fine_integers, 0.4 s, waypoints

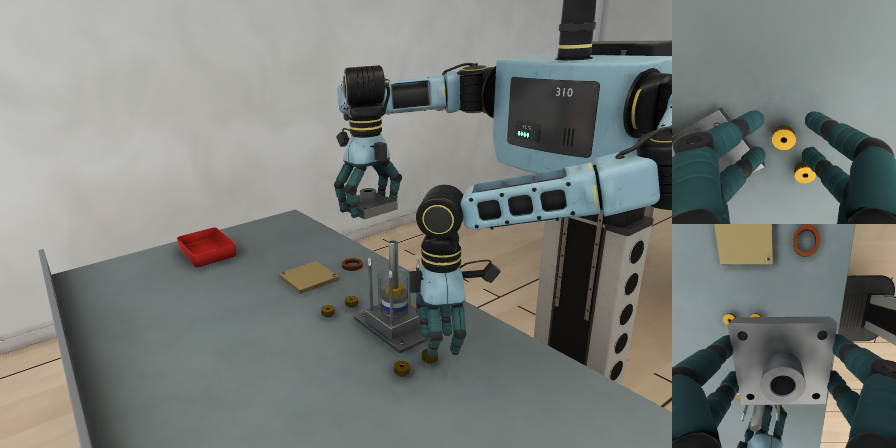R 481 -127 204, 0 0 -100, -100 0 0, 74, tips 19 -46 131, 19 44 132, -19 44 132, -19 -46 132. L 527 118 43, 0 0 -100, 51 86 0, 34, tips 18 25 131, 19 -25 131, -19 -25 131, -19 25 131. Base. Camera 1025 622 530, -49 -79 -37, -83 55 -6
48060,-12726,20445,22212,-22173,-15,7354,1876,-4567,13133,1857,4407,13160,-1857,4399,13175,-1857,-4576,13188,52654,11827,4325,-8254,-30310,-54,3389,1819,2536,13089,1857,-2473,13116,-1857,-2506,13099,-1857,2481,13096,0,0,0

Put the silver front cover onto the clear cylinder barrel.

51410,-2786,21443,22216,-22206,8,5874,1876,-2566,13032,1857,1009,12560,-1857,1103,12673,-1857,-1177,12688,52678,11832,4280,-8254,-30314,-36,3388,1818,2542,13085,1857,-2482,13110,-1857,-2455,13129,-1857,2460,13103,-6,-1,0
